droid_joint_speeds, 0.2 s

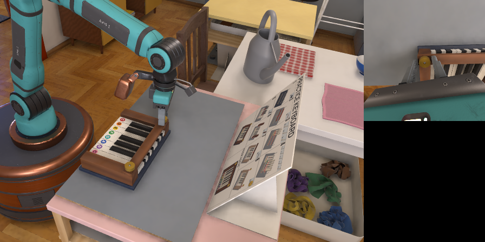R joints 3 12 93 0 75 159, 774 -33 88, 0 0 -100, 33 -95 0, 37. Camera 1153 -714 731, -32 70 -64, 88 47 8

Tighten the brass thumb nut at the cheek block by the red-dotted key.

[0.00, 0.01, -0.01, 0.00, 0.00, 0.00, 0.66]
